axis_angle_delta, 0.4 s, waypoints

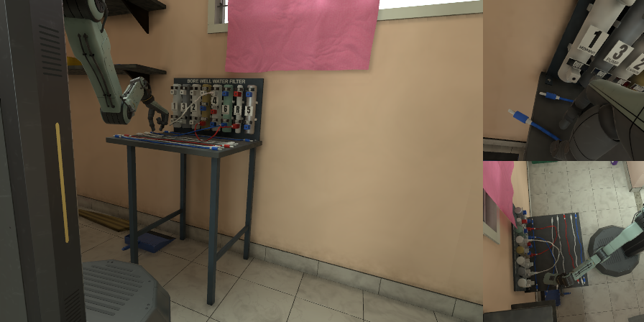R 758 176 755, 8 12 -99, 85 -53 0, 12, tips 20 34 149, 20 78 150, 8 52 88, -13 48 79. Base. Camera -565 -647 887, 95 23 -20, 24 -97 5

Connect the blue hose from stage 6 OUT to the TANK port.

position: 0.5 3.3 2.6; rotation: 0.74 -0.32 0.59 14.2; gripper: 1.2; thumb: 0.0 0.0 0.0; index: 0.1 -0.1 0.0; middle: 0.0 0.1 0.2; ring: 0.0 0.0 0.0
base: 0.0 0.0 0.0
